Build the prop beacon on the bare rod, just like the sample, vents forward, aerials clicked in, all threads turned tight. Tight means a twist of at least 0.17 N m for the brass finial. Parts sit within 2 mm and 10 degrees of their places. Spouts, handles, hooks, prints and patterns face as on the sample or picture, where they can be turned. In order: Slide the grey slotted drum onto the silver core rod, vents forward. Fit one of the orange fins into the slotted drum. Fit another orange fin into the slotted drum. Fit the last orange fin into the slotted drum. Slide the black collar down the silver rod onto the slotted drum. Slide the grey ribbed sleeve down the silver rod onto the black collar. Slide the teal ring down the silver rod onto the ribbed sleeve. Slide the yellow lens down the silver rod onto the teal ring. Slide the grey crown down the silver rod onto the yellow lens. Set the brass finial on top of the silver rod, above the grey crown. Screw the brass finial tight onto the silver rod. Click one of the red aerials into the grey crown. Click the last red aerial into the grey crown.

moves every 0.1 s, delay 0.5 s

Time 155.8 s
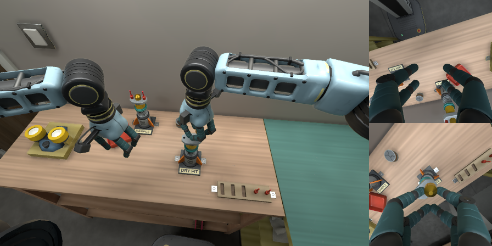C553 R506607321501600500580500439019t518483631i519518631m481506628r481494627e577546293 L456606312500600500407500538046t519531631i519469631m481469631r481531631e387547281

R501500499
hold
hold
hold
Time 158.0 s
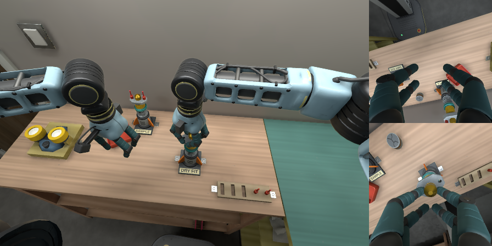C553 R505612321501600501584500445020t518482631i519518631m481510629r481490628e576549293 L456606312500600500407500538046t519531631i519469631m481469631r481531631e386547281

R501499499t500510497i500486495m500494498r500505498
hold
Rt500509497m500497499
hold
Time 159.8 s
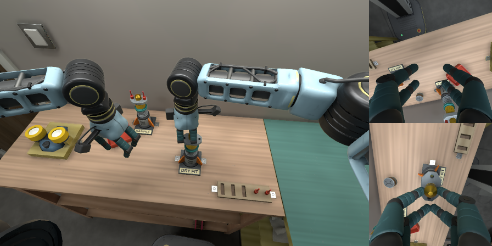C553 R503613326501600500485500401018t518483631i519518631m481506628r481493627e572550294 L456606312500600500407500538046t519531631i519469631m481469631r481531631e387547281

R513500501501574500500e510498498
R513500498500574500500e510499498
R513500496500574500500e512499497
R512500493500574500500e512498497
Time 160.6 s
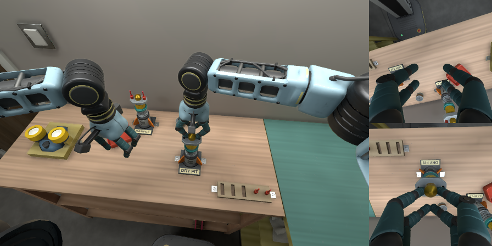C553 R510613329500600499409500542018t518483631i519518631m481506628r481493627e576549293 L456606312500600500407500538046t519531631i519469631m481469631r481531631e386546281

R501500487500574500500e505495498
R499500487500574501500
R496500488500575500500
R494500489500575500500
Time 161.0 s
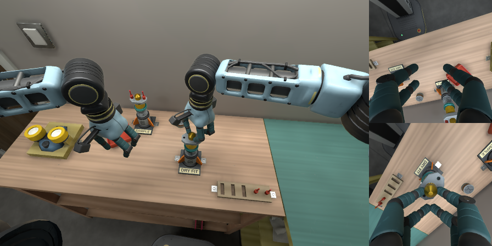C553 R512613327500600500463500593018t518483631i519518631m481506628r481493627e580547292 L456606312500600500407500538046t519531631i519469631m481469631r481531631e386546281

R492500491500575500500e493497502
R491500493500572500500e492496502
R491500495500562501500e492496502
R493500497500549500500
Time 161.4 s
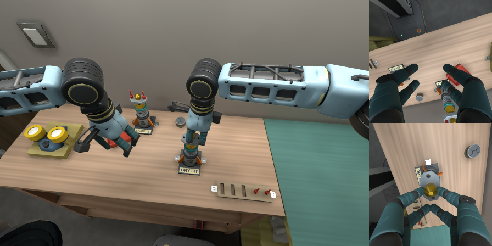C553 R512613323499600501547500588018t518483631i519518631m481506628r481493627e581546291 L456606312500600500407500538046t519531631i519469631m481469631r481531631e386546281

R496500498500530500500
R499500499500515500500
hold
hold
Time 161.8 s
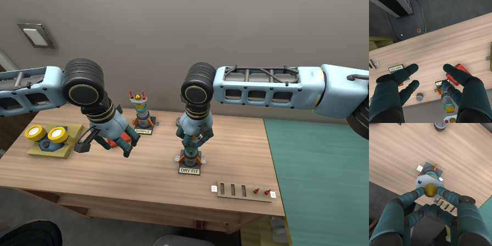C553 R508613320500600501599500517018t518483631i519518631m481506628r481493627e579545292 L456606312500600500407500538046t519531631i519469631m481469631r481531631e387547281

hold
R501500499500501500500t501508497i499486495m500497498r500504498
R501500499500500500500t500503499i500495498m500499499r500501499
R504500499500485500500t500499500i500501500m500501500r500499500
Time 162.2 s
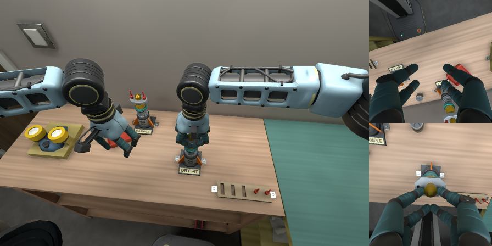C553 R508613320500600501600500498018t518483631i519518631m481506628r481493627e578545292 L456606312500600500407500538046t519531631i519469631m481469631r481531631e387547281

R507500500500466500500t500497500i500503500m500503500r500497500
R510500501500447500500t500495500i500505500m500505501r500495501e508502498
R511500503500435500500t500494500i500506500m500512502r500489502e508503498
R510499505500428500500t500497500i500503500m500512503r500488503e507502498
R509499507500425500500m500510502r500490502e504502499
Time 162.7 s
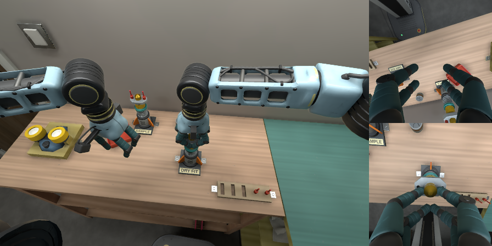C553 R508613320500600501600500501021t518482631i519519631m481507628r481493627e578545292 L456606312500600500407500538046t519531631i519469631m481469631r481531631e387547281

R507499509500425500500m500506502r500494502
R505499510500425499500m500504501r500496501
R502500511500425499500
R499500511500424499500e493504502
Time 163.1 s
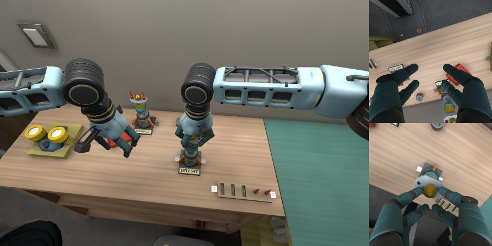C553 R511614321500600501577500564032t518476631i519524631m481516629r481484629e580546292 L456606312500600500407500538046t519531631i519469631m481469631r481531631e386547281

R497500510500424500500e490501503
R495499509500424500500
R492499507500425500500
R491499505500425500500
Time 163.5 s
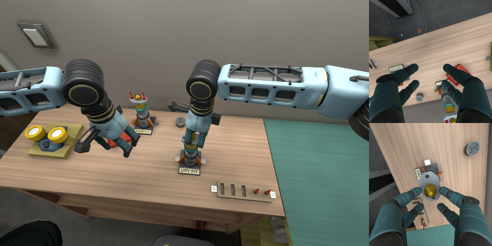C553 R512613325500600500500500600032t518476631i519524631m481522631r481478631e581547292 L456606312500600500407500538046t519531631i519469631m481469631r481531631e386547281

R490500502500425500500e488504503
R489499500501424500500e490502502
R489500498501424500500e490501502
R489500495500424500500e492501501
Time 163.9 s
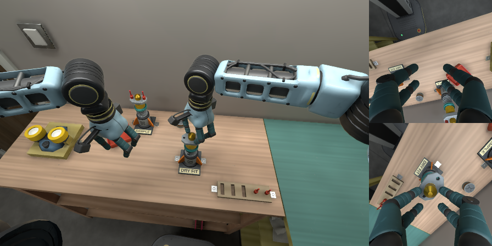C553 R511613329500600500423500563032t518476631i519524631m481523631r481477631e577548292 L456606312500600500407500538046t519531631i519469631m481469631r481531631e386546281

R491500493500425500500e493500501
R492499491500425500500
R494499489500425500500
R496499488500425500500
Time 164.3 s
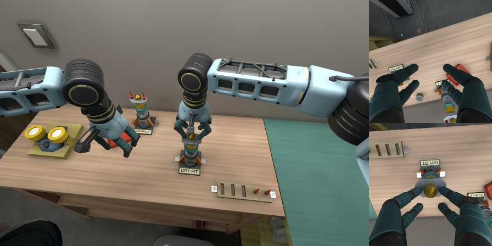C553 R507614329500600500402500480032t518476631i519524631m481523631r481477631e574549293 L456606312500600500407500538046t519531631i519469631m481469631r481531631e386547281

R499500487500425500500e504501499
R502499487500425500500e505500499
R505499487500424500500e506498499
R506499488500426500500e509499498
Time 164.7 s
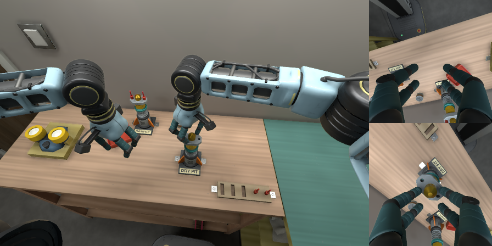C553 R504614327500600500443500418032t518476631i519524631m481523631r481477631e572549294 L456606312500600500407500538046t519531631i519469631m481469631r481531631e387547281

R507499491500437500500
R506500493500451500500
R504500496500470500500
hold
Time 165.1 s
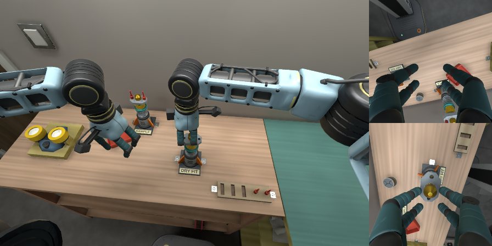C553 R503614324500600500527500404032t518476631i519524631m481523631r481477631e574550293 L456607312500600500407500538046t519531631i519469631m481469631r481531631e387547281

hold
hold
R501499498500500500500
hold
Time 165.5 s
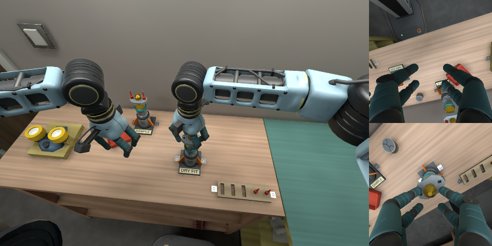C553 R505614321500600500583500445032t518476631i519524631m481523631r481477631e576550293 L456606312500600500407500538046t519531631i519469631m481469631r481531631e386547281

Rt500505500i500494500m500495500r500504500
hold
R501500499t500505500i500494500m500495500r500504500
Rt500505500i500494500m500495500r500504500
Rt501500500i500499500m500496500r500504500
Rt500501500i500498499m500499500r500502500
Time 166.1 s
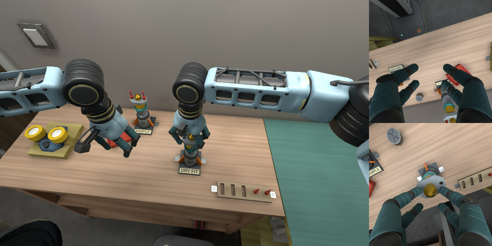C553 R505614321500600500587500451031t518476631i519524631m481523631r481477631e576550293 L456606312500600500407500538046t519531631i519469631m481469631r481531631e386547281

Rt500505498i500492497m500495498r500505498
Rt500510497i500485495m500489496r500510496
Rt500512495i500482493m500485493r500514494
Rm500489495
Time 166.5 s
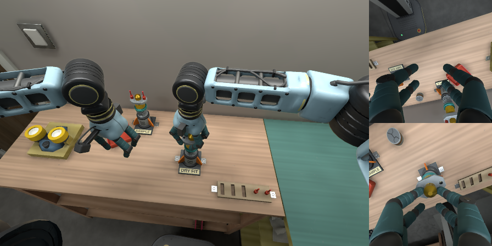C553 R505614321500600500587500451021t518481632i519519632m481517631r481482631e576550293 L456606312500600500407500538046t519531631i519469631m481469631r481531631e386547281

R500499500500509500500t500512496i500482493r500506498
R498499501500524500500m500495498
R497499504500542500500e494499501
R496499506501558500500e491498502
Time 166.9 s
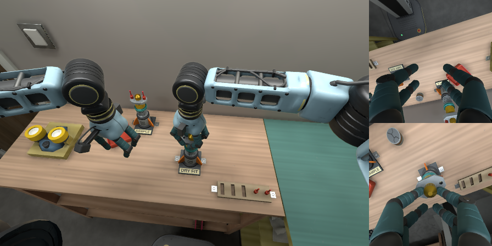C553 R505614321500600500587500451019t518482631i519517631m481507628r481492628e576550293 L456606312500600500407500538046t519531631i519469631m481469631r481531631e386547281

R496499508501568500500e490497502
R498499510501574500500e493498501
R500499511500576501500e494499501
R503499511500576501500
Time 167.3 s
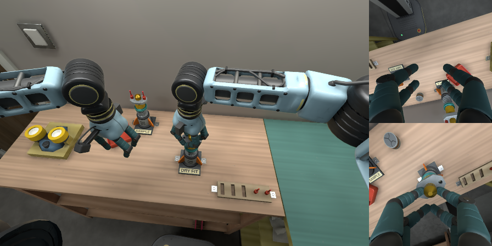C553 R505614321500600500574499433019t518482631i519517631m481506627r481493627e575550293 L456606312500600500407500538046t519531631i519469631m481469631r481531631e387547281

R506499510500576500500
R508500509500575500500
R510500507500575500500e501498500
R512499505500575500500
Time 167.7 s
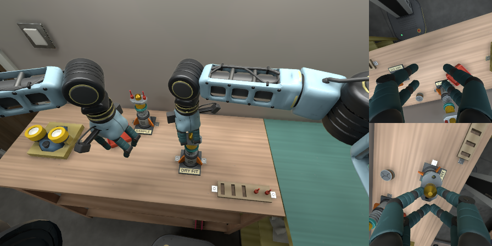C553 R503613325500600500502500400019t518483631i519517631m481506627r481493627e573549294 L456606312500600500407500538046t519531631i519469631m481469631r481531631e387546281

R513499502500576500500
R513499500500576500500
R513500497500576500500e509497498
R513500495500575500500
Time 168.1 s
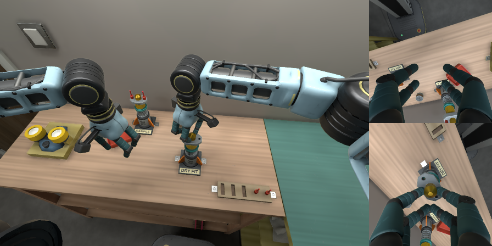C553 R505614329500600500417500444018t518483631i519518631m481506627r481493627e573550293 L456606312500600500407500538046t519531631i519469631m481469631r481531631e387546281

R512499492500575500500
R510499490500575500500
R508499488500576500500e508497498
R506500487500576500500e507496498
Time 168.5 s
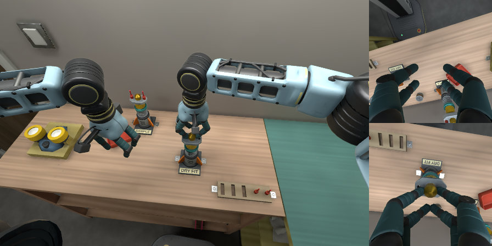C553 R509613329500600500402500518018t518483631i519518631m481506627r481493627e576549293 L456606312500600500407500538046t519531631i519469631m481469631r481531631e387546280

R503499487500575500500e503495499
R500500487500575501500e503497499
R498500487500575501500e500498500
R495499488500576501500e499496500
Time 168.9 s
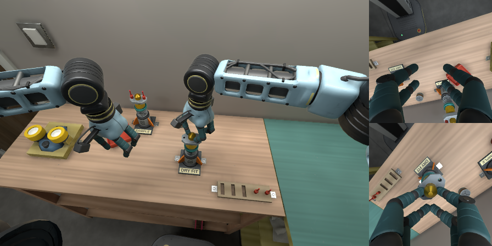C553 R512614326500600500461500592018t518483631i519518631m481506627r481493627e579548292 L456606312500600500407500538046t519531631i519469631m481469631r481531631e386547280

R493499490499576500500e495496501
R491499492499576500500
R491500494500569500500
R493500496500557500500
